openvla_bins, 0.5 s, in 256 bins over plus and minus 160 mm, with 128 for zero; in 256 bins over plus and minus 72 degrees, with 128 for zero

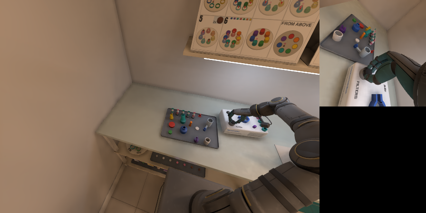R 426 83 681, 1 66 75, -80 -45 41, 15, tips 13 24 104, 20 52 105, 5 50 105. Base. Head 17 49. Camera 662, 0 -66 -75

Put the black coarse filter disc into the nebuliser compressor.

127 124 125 128 128 128 61 126 114 131 129 135 129 129 135 131 128 128 128 128 128
